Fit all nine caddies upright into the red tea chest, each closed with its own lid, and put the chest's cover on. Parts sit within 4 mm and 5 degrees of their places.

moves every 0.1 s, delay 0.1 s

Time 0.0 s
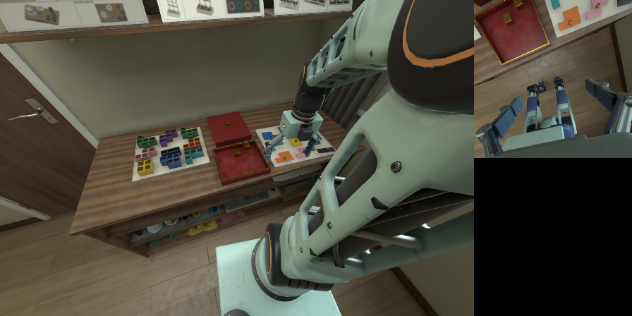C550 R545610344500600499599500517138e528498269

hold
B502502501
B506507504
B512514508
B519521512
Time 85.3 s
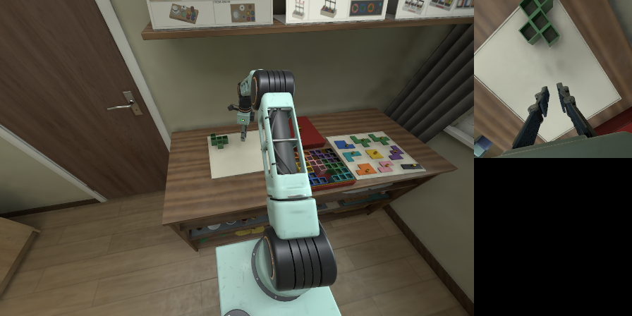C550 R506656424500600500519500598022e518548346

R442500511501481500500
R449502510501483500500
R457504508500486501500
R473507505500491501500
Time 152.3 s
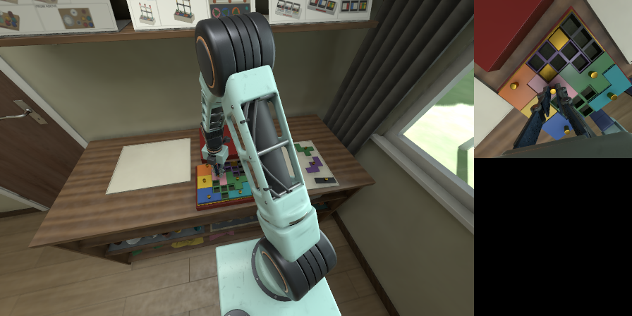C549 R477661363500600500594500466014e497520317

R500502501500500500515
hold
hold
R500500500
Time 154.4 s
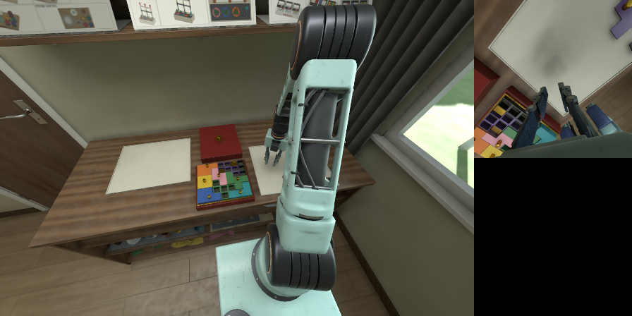C549 R546656377500600500593500464029e533519323

R562504513
R562504513
R561504513
R560505513501501499500
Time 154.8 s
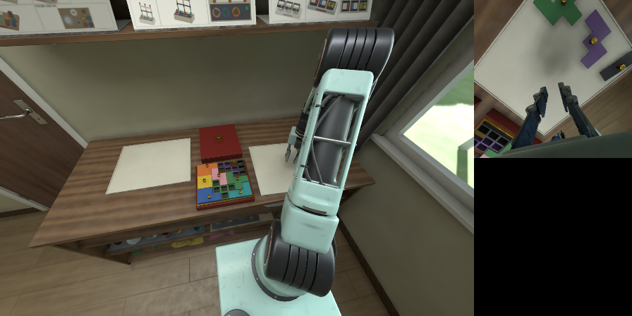C549 R574658383500600499593500463029e547526327

R561505513
R554506511
R544507509500501499500
R528509506
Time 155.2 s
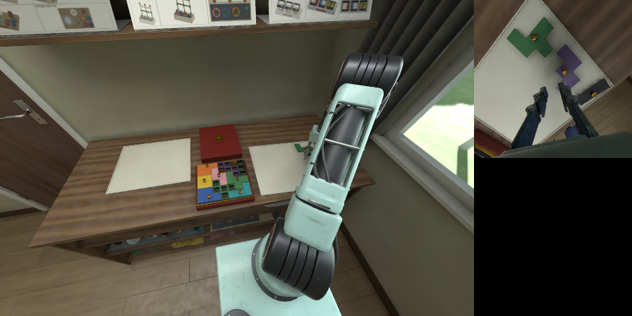C550 R599661388500600500593500462029e561536331

R516509504
R506505502
hold
R499500500
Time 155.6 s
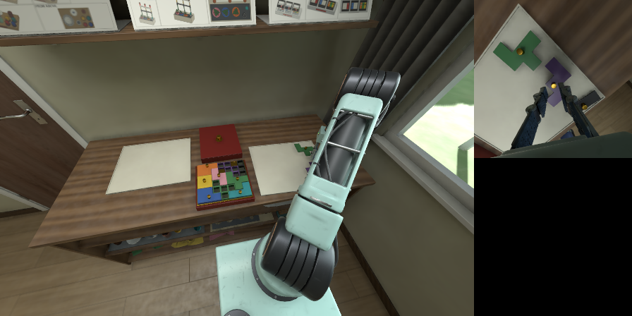C550 R608664389500600499592500462029e565542333

hold
hold
hold
R501506498
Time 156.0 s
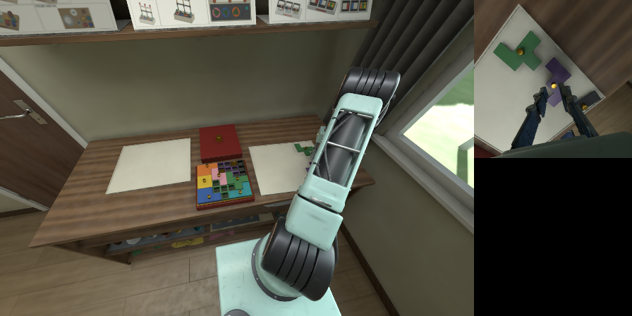C550 R608664389501600500592499462029e565542333

R502513497500500501500
R501517498
R500515500
R500511500
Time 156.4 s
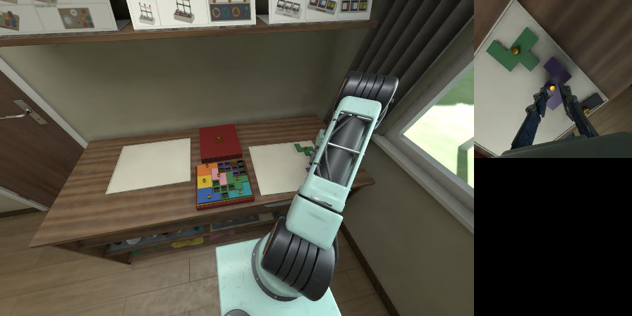C550 R608670389500600500592500462029e567544333

R501506500
hold
hold
R499500500500500500471
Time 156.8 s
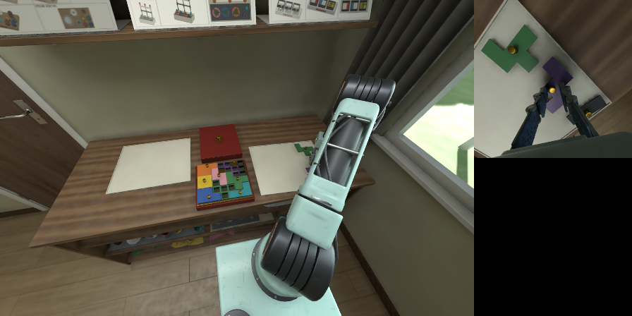C550 R608672389500600500592500462029e567546334

hold
R500500500
hold
hold
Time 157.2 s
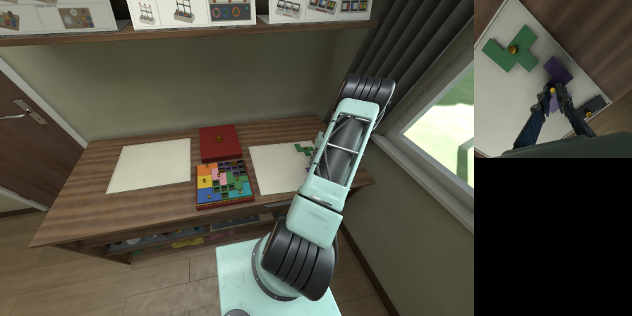C550 R608672389500600500592500462014e567546334

hold
hold
hold
R500488500
R500475500
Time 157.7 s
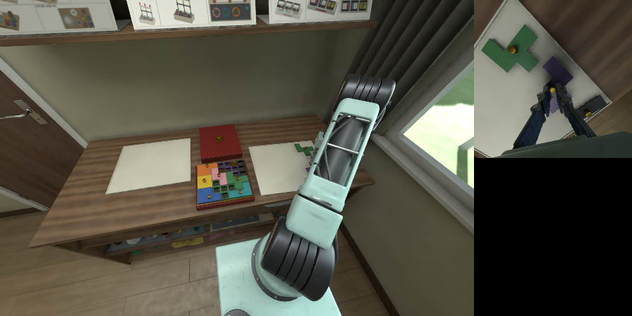C550 R608672389500600500592500462014e567546334

R500463500
R497459499500499500500
R484460498500494500500
R467469495500488500500
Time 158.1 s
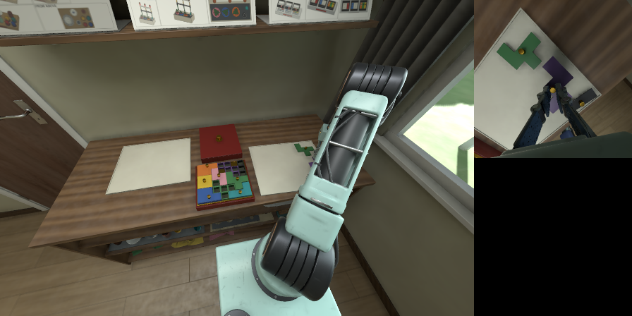C550 R608658389500600500593500462014e564538330

R451483493499481500500
R441495492499477500500
R436501492499475500500
R435501491499475500500
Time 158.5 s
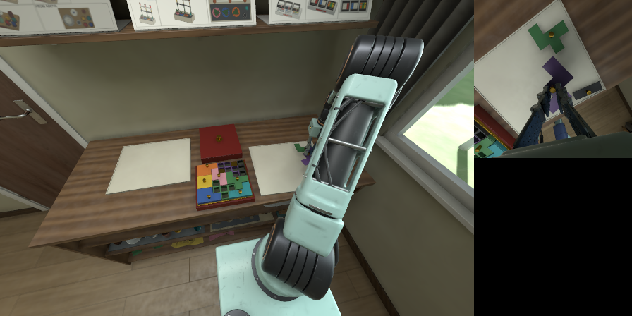C550 R588649386500600500599500487014e555526324

R436500491500475500500
R436500492500475501500
R436500492499476501500
R436500492499476500500
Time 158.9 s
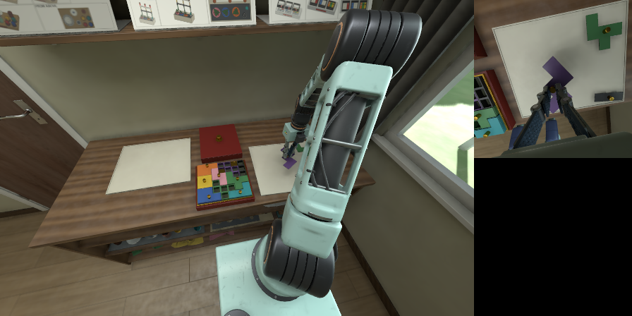C549 R560649382501600501597499526014e544519320

R436500491500475500500
R436500491500475501500
R436500491499475501500
R436500491499475500500
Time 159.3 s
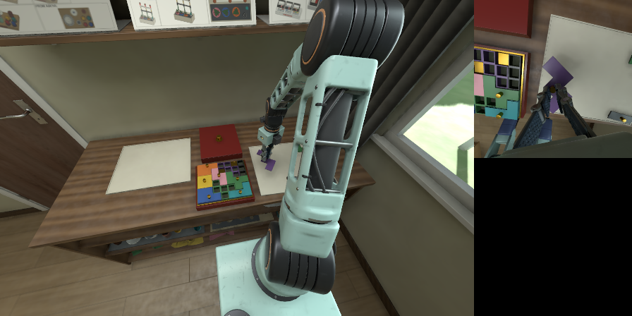C549 R532649379501600500580499560014e534515318

R436500491500476500500
R437500491500476501500
R443502492500478501500
R453504494500482501500
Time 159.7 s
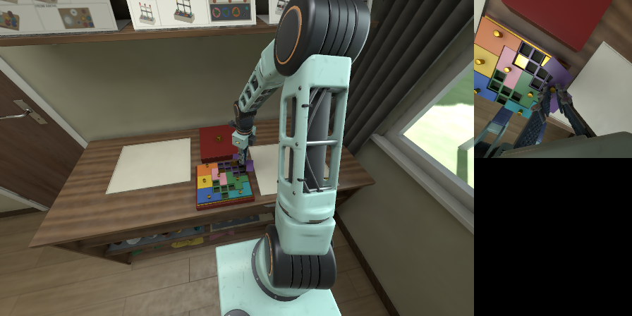C549 R504649375501600500552500585014e524515319

R469507496500488501500
R482508498500493501500
R493505500
R499501500500500500500
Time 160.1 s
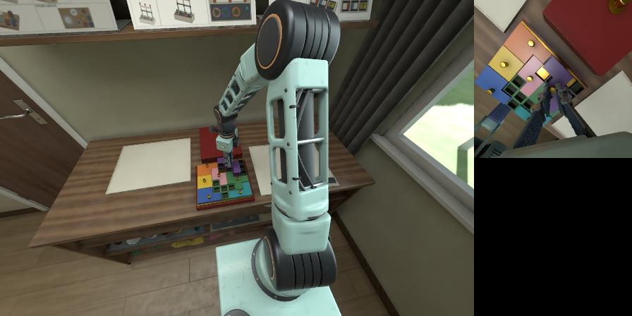C550 R489652373500600500534500594014e519518321

hold
R501500500
hold
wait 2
R500511501
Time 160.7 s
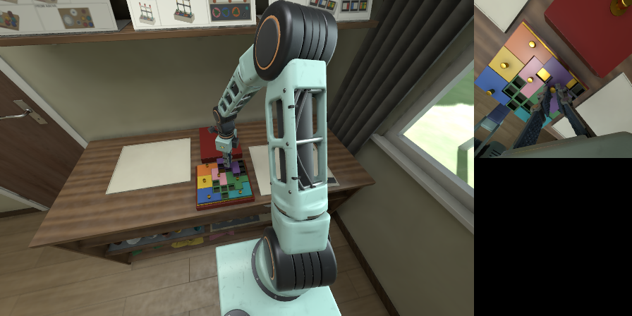C550 R489652373500600500534500594014e519518322

R501521502
R500520502
R500512501
R500507500
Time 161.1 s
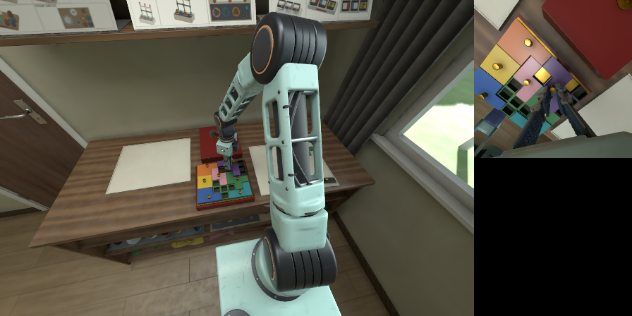C550 R489659374500600499534500594014e517521325

R500505500
R500505499
R499503499
R499503499
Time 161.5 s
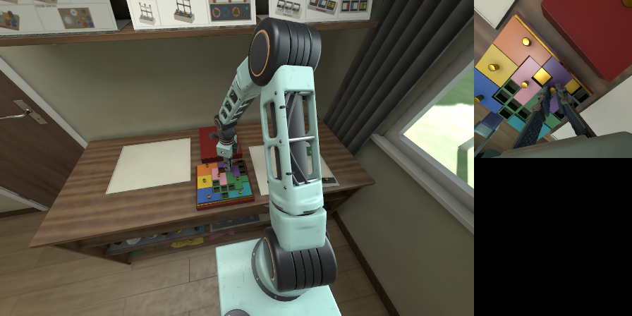C549 R489661374500600500534500594014e517523327

hold
hold
R499503499500500500515
hold
hold
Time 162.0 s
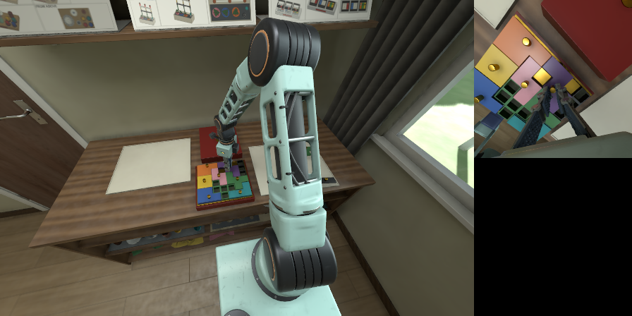C549 R489662374500600500534500594016e516523327

hold
hold
hold
R500489500
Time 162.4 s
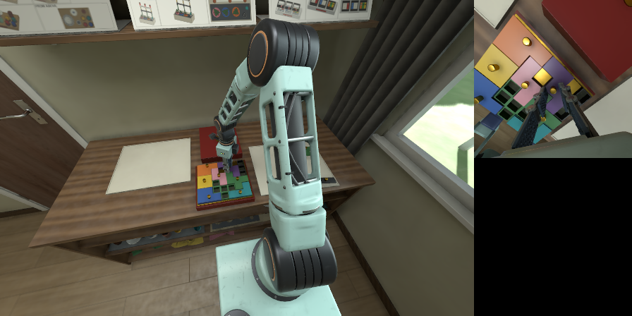C550 R489662374500600500534500594029e516523327

R503479500
R519476498500502500500
R536480497500505500500
R550490496500508500500
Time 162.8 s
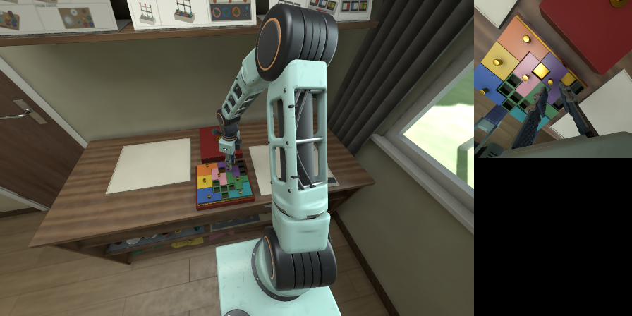C550 R494654373500600500536500593029e520519322

R558500495499509500500
R561505495499509500500
R562505496500509500500
R562505495500510499500
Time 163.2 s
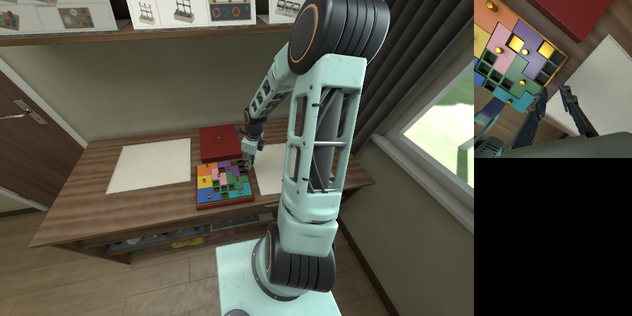C550 R519653371500600500548500588029e530515318

R562505495500510499500
R562505494500509500500
R562505494500509500500
R560504495500509499500
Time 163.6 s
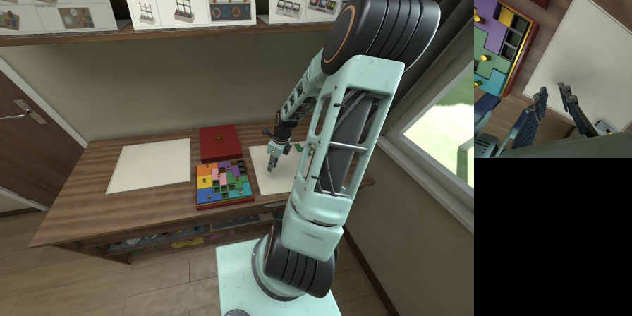C549 R546656368499600500560500580029e542515316

R561504495500509499500
R562505495500510499500
R561505495500510499500
R560504495500509499500
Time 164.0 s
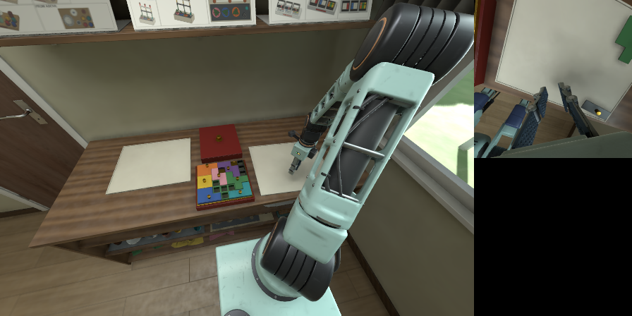C550 R573658366500600500571500570029e555518314

R561505495500509500500
R561505495500509500500
R559505495500509499500
R552506495500508499500
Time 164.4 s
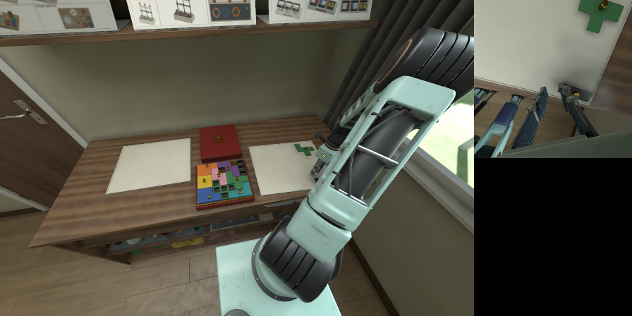C550 R599660363499600500580501559029e567524313

R543507496501506499500
R528508498501504499500
R514508499500503499500
R505506500
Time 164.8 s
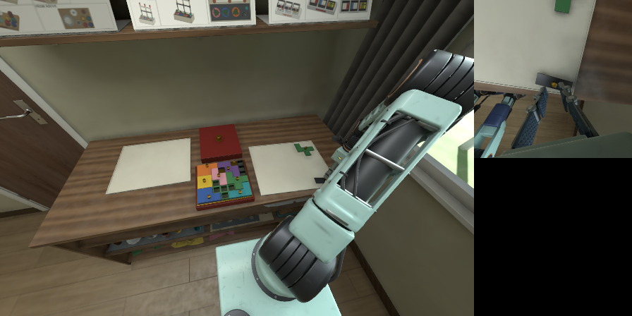C549 R615663362499600500585500553029e577530313

hold
hold
hold
hold
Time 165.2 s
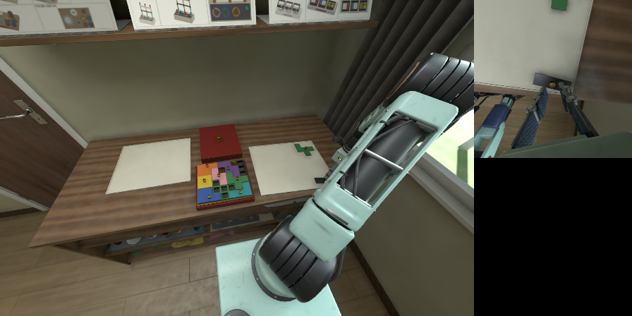C550 R616664362500600500586500552029e577531314

R499506501
R498513501
R498517501
R499516500
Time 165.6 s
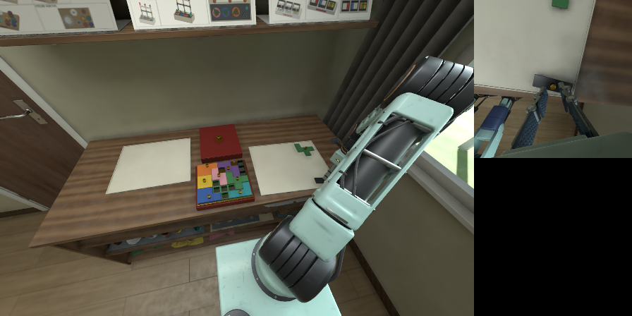C550 R616668362500600500586500552029e578533315

R500510500
R500505500
R500502500
hold
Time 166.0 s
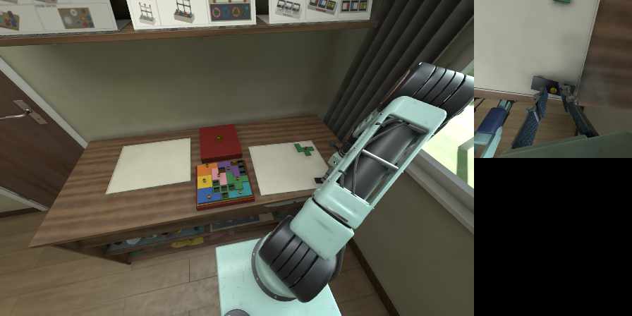C550 R615672362500600500586500552029e579535316

hold
R500500500500499500471
hold
hold
hold
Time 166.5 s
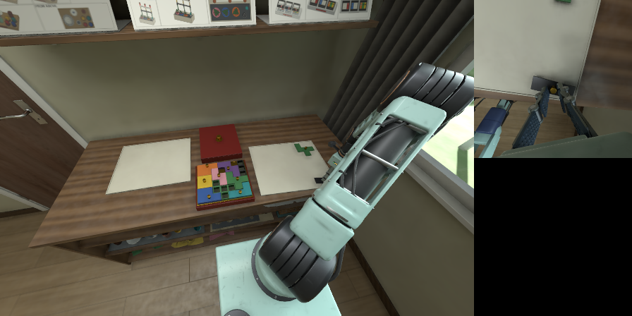C550 R615672362500600500585500553017e579536316

hold
hold
hold
hold
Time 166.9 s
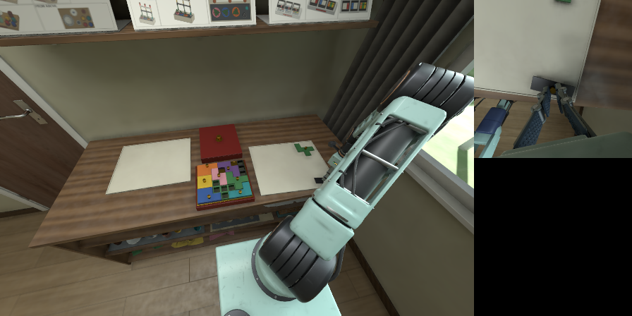C550 R615672362500600500585500553014e579536316

R500488500
R500474500
R500462500
R497458500500502500500
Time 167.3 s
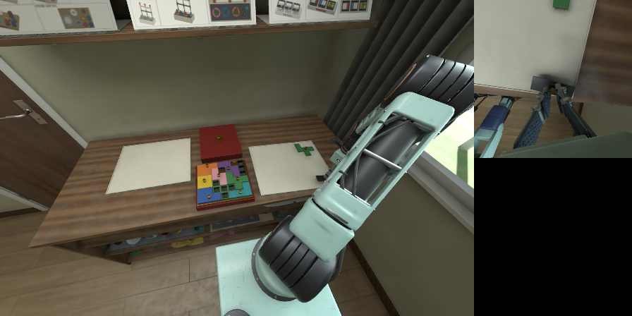C549 R615664362501600500585500553014e578532315

R482461502500507501500
R463471505500513501500
R448485507500519500500
R438496508499523500500
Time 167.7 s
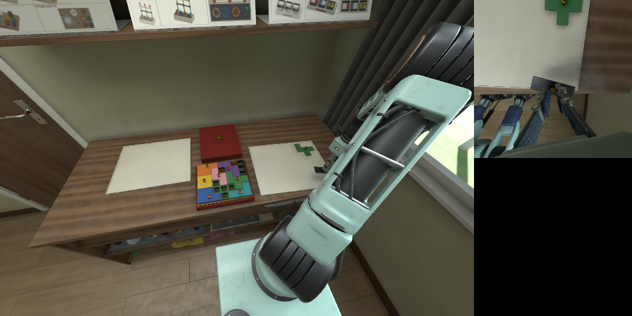C549 R605649363500600501592499540014e568522310

R435501508499524501500
R433500509500524501500
R434500508500524501500
R433500508500525501500
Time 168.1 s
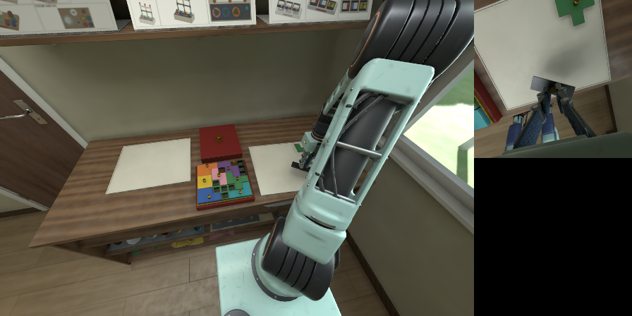C549 R576649367501600500600499505014e551515313

R434501509500525501500
R433500509500525501500
R434500508500524501500
R434500508500524501500
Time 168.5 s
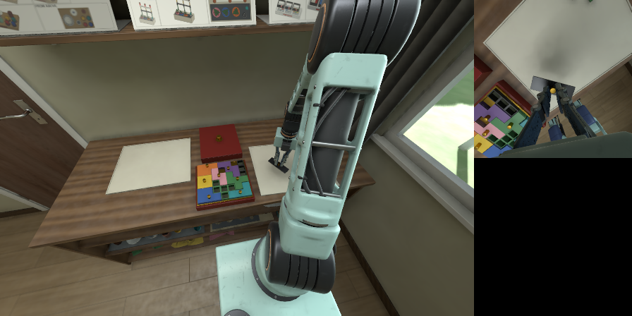C550 R547649371501600500595499468014e535513315

R434500508500525501500
R435501508500525501500
R442502507500522501500
R451504506500518501500
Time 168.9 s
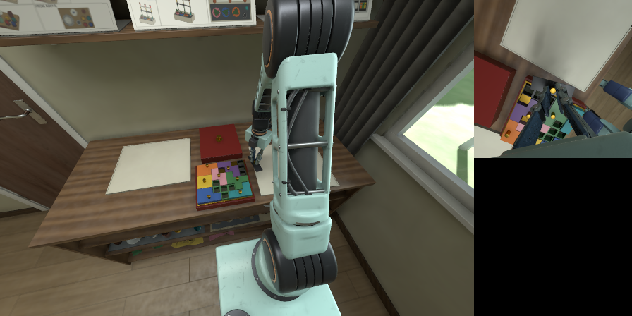C550 R519650375501600499577499436014e519514316

R466507504500512501500
R482508502500507501500
R494505501
hold
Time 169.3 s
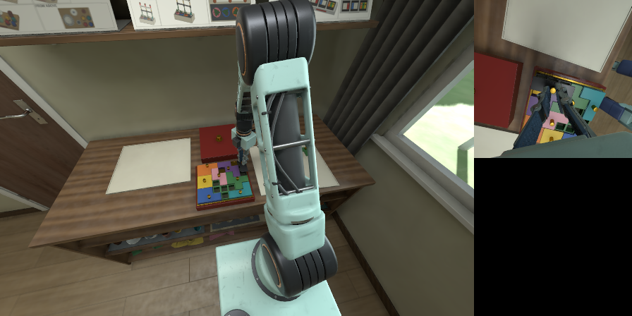C550 R506652377500600499565499424014e510517318

R500500500
hold
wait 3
R500510500500501500500
R500520500
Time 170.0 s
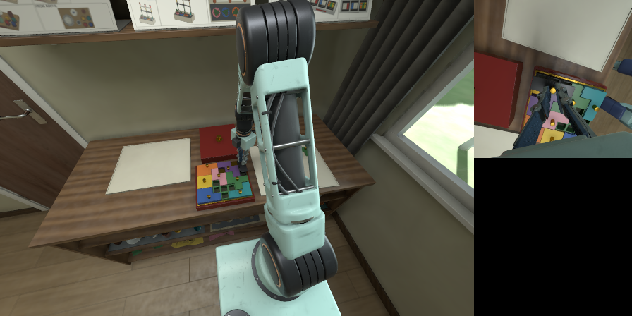C549 R506653377500600500565500424014e510517318

R500519501500501500500
R500512500
R500507499
R500506500
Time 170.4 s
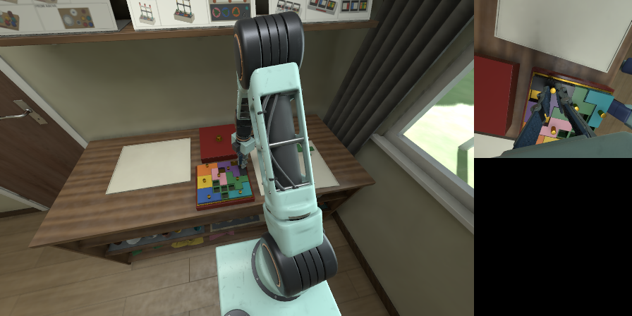C549 R506660377500600499564500423014e509520323

R500505500
R500504499
hold
R500504499
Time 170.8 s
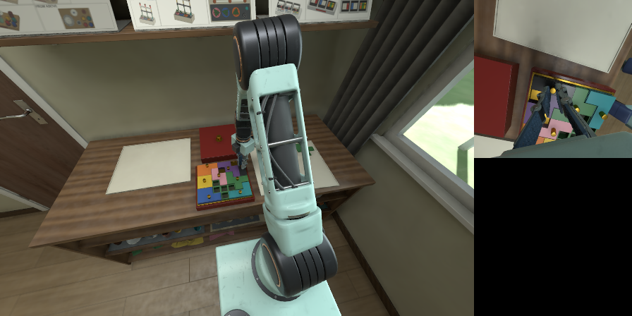C549 R506661377500600499564500423014e509521324

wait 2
R500498499
R500492499
R500489499
R500490500
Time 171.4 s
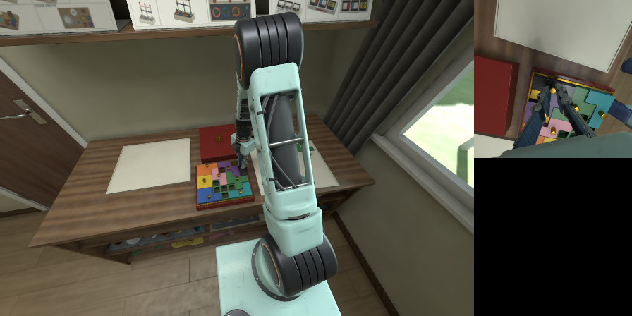C550 R506660376500600500564500423014e509520322

R500495500
hold
hold
hold
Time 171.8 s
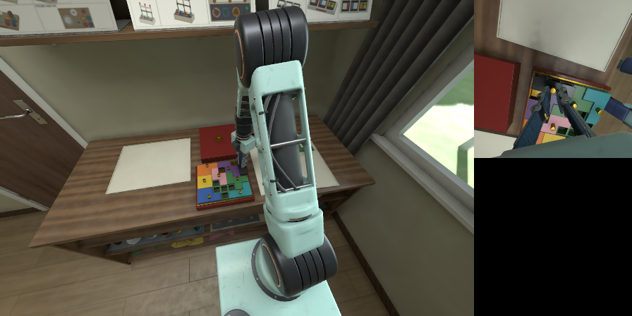C550 R506657376500600499564500423014e510519321

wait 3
R500502502500501500500
R500504503
R501506502500501500500
R500508500
R500508500
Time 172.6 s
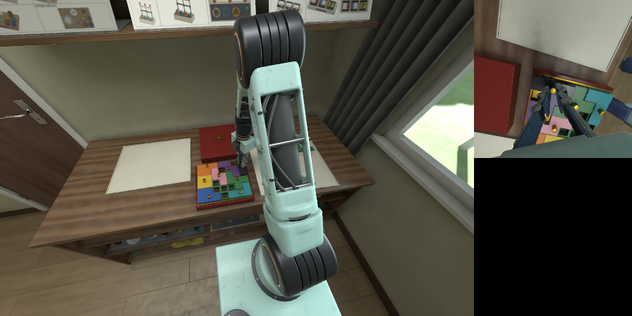C550 R506659377500600499563500423014e509520322

R500506501
R500504500
R500503500
hold
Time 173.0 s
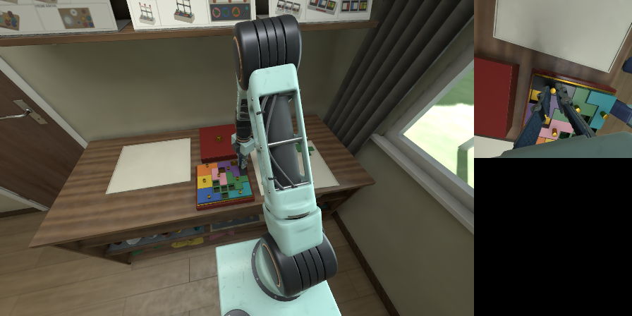C549 R506661377500600500563500423014e509521324

hold
hold
R500501501500500500515
hold
